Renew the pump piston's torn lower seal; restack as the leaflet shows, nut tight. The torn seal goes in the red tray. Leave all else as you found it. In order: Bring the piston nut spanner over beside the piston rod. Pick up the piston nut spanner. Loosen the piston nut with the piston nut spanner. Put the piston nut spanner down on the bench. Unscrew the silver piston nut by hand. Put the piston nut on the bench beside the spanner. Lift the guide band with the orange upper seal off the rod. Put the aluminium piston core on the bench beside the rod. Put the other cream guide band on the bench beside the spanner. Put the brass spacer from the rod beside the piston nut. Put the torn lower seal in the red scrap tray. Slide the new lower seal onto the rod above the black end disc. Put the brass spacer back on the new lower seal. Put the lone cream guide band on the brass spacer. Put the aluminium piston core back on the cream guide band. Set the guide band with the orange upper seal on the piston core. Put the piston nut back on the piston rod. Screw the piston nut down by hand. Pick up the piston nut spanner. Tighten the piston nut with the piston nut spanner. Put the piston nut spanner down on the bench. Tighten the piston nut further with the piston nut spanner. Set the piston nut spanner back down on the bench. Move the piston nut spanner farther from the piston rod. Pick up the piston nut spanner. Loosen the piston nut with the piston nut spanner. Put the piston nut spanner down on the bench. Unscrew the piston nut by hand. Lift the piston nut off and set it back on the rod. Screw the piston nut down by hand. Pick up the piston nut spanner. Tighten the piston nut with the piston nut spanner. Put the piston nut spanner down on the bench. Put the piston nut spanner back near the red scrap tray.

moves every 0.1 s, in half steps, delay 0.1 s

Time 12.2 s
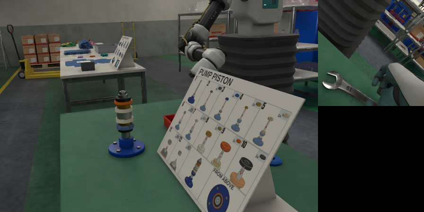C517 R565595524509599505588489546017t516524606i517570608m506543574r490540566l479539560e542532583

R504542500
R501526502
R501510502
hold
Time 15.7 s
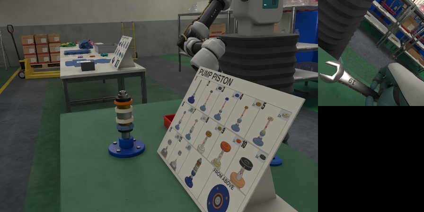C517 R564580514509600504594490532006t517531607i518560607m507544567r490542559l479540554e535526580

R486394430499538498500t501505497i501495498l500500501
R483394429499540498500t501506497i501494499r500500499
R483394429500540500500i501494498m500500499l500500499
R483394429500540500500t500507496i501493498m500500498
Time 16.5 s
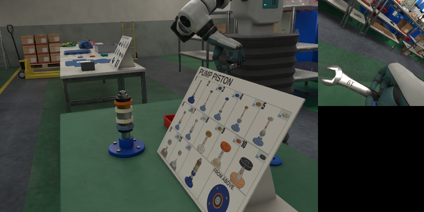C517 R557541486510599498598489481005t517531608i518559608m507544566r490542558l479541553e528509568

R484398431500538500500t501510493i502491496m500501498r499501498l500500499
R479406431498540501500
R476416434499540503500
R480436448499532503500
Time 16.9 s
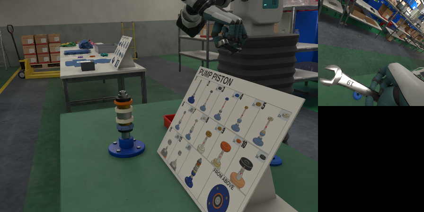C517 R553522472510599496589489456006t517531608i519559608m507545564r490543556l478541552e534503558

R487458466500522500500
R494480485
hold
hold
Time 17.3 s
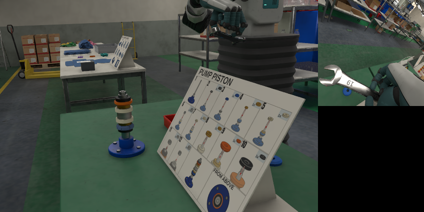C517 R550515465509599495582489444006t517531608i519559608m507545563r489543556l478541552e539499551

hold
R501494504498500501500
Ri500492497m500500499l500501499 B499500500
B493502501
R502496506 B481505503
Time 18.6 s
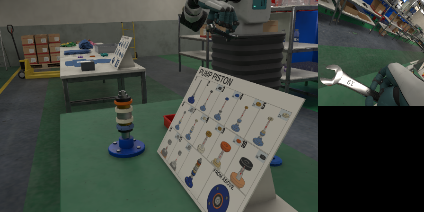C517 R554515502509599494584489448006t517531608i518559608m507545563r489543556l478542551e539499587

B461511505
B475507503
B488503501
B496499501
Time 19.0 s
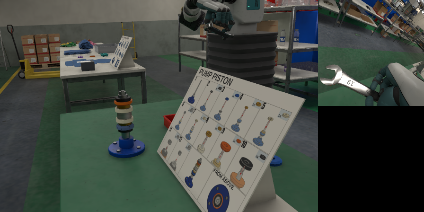C517 R555515519509599494585489449006t517531608i518559608m507545563r489543556l478542551e540499603

Rt501510492i501493498 B495496502
B490492504
B485488506
Ri502491496 B480485507
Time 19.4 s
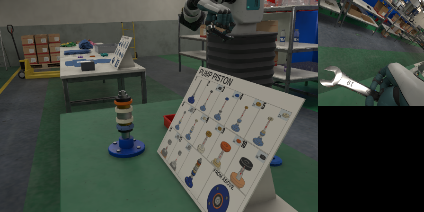C517 R555516517509599495586490449006t517532607i518560609m507545563r489543556l478542551e538499604

B476482509
B473479510
B470476512
B467474512
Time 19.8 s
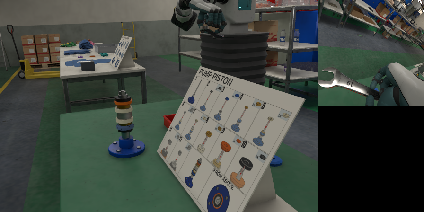C517 R548515524509599495587489451006t517533606i518562610m507545563r489543556l478542551e529499609

B465472513
B463471514
B462470515
Ri501489494 B461470514
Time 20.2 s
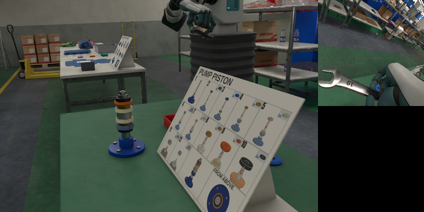C517 R539515529510599495588489455006t517533606i518562610m507545563r489543556l478542551e517499614

B463470514
B463471514
B464472514
B466474512
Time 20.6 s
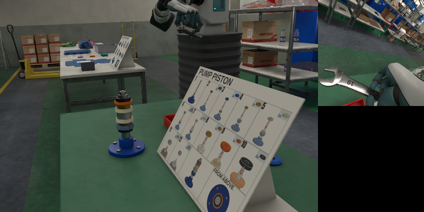C517 R528515536510599496590489458006t517533606i518562610m507545563r489543556l478542551e504499620

B469475511
B472477511
B475480510
Rt501508495i502488494 B479484508
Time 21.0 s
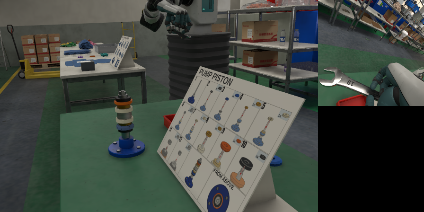C517 R519515542510599496592489461006t517533606i518562610m507545563r489543556l478542551e491499624

B482487506
B488490505
B492494503
hold
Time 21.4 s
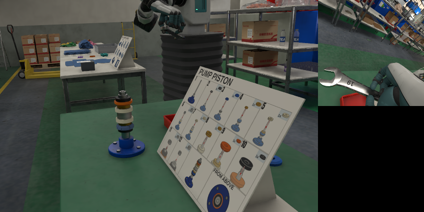C517 R513515545510599496592489463006t517533606i518562610m507545563r489543556l478542551e485500627

B499499501
B499498502
B497496503
B495495504
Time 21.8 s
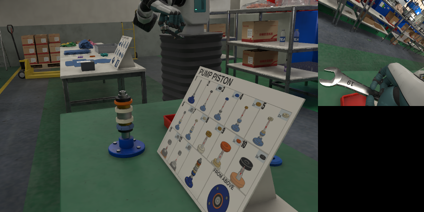C517 R514515545510599496593489464006t517533606i518562610m507545563r489543556l478542551e484499627

R496494506500500500500 B494493505
B492492507
B491490508
B490489509
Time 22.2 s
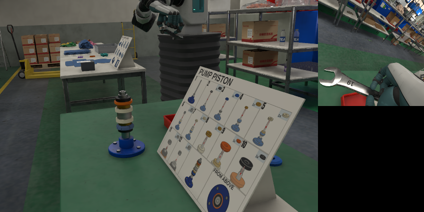C517 R512515545510599497593490465006t517533606i518562610m507545563r489543556l478542551e482499626

B489488510
Rt501508496i502488493 B488486512
B487485513
B485483513
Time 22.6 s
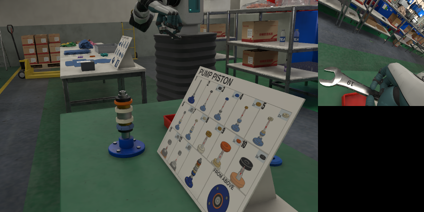C517 R511515545510599497594490468006t517532606i518561610m507545563r489543556l478542551e478499626

B484482514
B483481516
B482480517
B480478518
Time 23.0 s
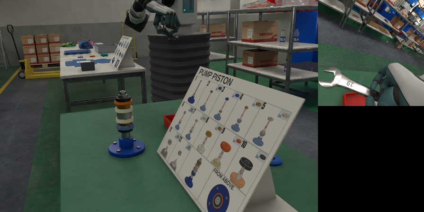C517 R509515545510599497595490471006t517532607i518561609m507545563r489543556l478542551e473499624

B479476519
B478475520
B478474521
B477473522
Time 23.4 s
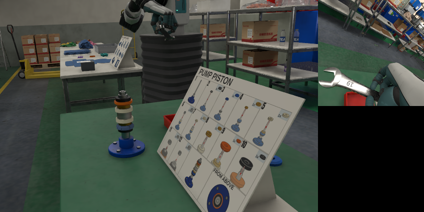C517 R506515546510599498597490477006t517532607i518560609m507545563r489543556l478542551e466499623

B476473523
B475471524
B474470524
B473470524
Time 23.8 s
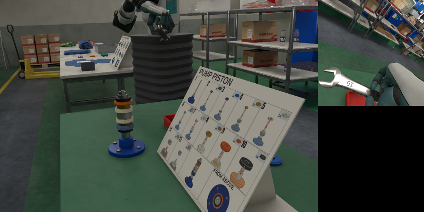C517 R503515546510599499598490483006t517532607i518560609m507545563r489543556l478542551e458499620

B472469526
B472468526
B472466527
B471466527
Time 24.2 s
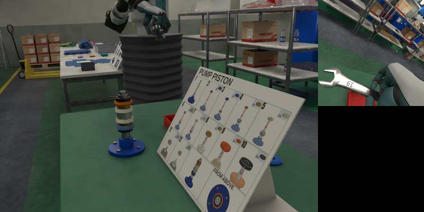C517 R499515546510599499599490490006t517532607i518560609m507545563r489543556l478542551e449499616

B470465529
B469465528
B469464529
B469464529
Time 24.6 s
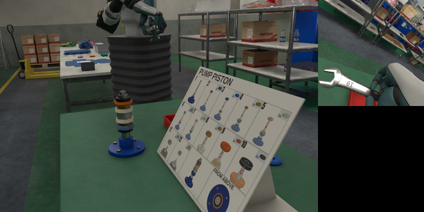C517 R495515545510599500599490498006t517532607i518560609m507545563r489543556l478542551e439499611

B469464530
B468462531
B467462531
B467462530
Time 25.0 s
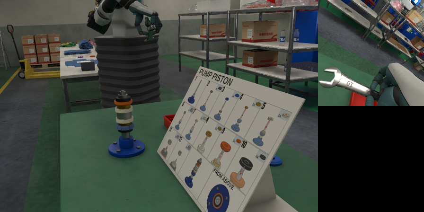C517 R491515544510599501599490506006t517532607i518560609m507545563r489543556l478542551e430499606

B467463530
B468463530
B468462531
B467461531
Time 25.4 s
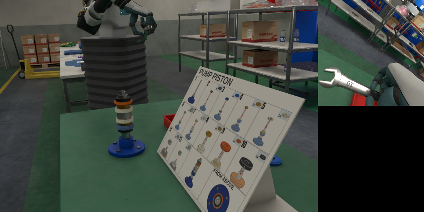C517 R486515543510599502598490515006t517532607i518560609m507545563r489543556l478542551e420499599

B467462531
B468463530
B468463530
B468463530
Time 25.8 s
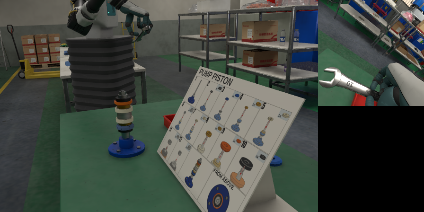C517 R482515541510599503597489523006t517532607i518560609m507545563r489543556l478542551e411499591

Rt501509494i502490495 B468463530
B469464529
B469463530
B469464529
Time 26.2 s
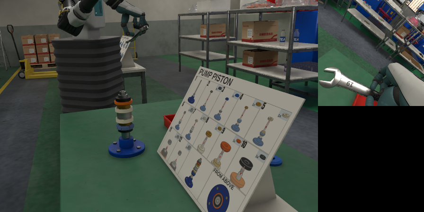C517 R478515539510599504594490532006t517532607i518560609m507545563r489543556l478542551e403499583

B470465528
B470466528
B471466528
B471467527
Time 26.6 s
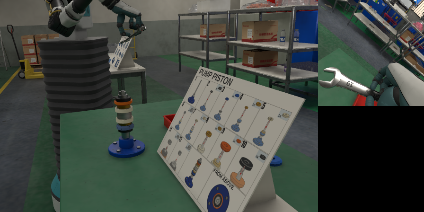C517 R474515537509599505591490539006t517532607i518560609m507545563r489543556l478542551e396499574

B472468526
B473469525
B474470525
B475471523
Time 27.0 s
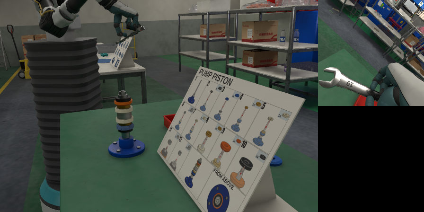C517 R471515535509599505588490546006t517532607i518560609m507545563r489543556l478542551e390499566

B475471523
B477473522
B477474522
B478476520
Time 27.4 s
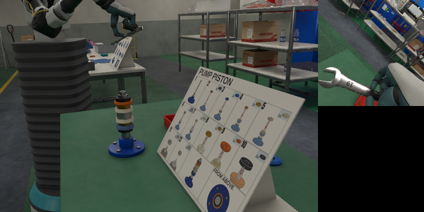C517 R469515532509599506585490552006t517532607i518560609m507545563r489543556l478542551e386499558

B479476519
B481477518
B481478518
B482480517
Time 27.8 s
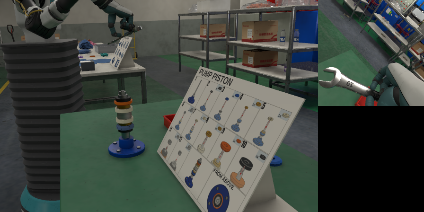C517 R466515530508599506582490556006t517532607i518560609m507545563r489543556l478542551e383499552

B484482515
B485483513
B486484513
B487486512
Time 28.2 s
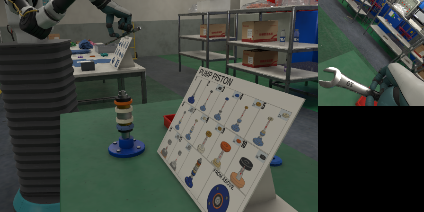C517 R465515528508599507579490560006t517532607i518560609m507545563r489543556l478542551e380499546

B489488511
B490489509
B491490508
B492491507
